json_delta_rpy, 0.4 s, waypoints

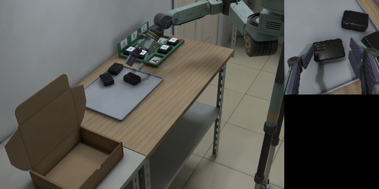R 753 167 83, 28 67 -69, 92 -39 0, 65. Base. Camera -66 1415 999, 43 -68 -59, -86 -50 -5

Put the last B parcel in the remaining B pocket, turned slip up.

{"arm": {"position": {"x": 1.1, "y": 17.7, "z": -0.5}, "rotation": {"roll": 0.9, "pitch": -0.7, "yaw": 10.2}}}
